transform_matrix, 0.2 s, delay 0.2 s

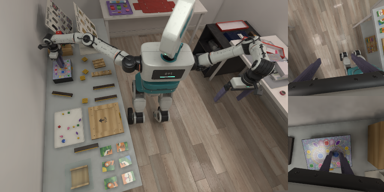R -210 -774 69, 0 0 -100, -100 9 0, 31. L 379 276 425, 0 0 -100, 0 -100 0, 128. Base. Camera 748 -304 1121, -50 15 -85, 11 99 10
right matrix: -0.088 -0.996 0.000 -0.210 -0.996 0.088 0.003 -0.774 -0.003 0.000 -1.000 0.069; gripper: 0.031
left matrix: 1.000 -0.002 0.000 0.379 -0.002 -1.000 0.000 0.276 0.000 0.000 -1.000 0.425; gripper: 0.128
base: 0.000 0.000 0.000

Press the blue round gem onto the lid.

right matrix: -0.088 -0.996 0.001 -0.209 -0.996 0.088 0.003 -0.775 -0.003 0.000 -1.000 0.080
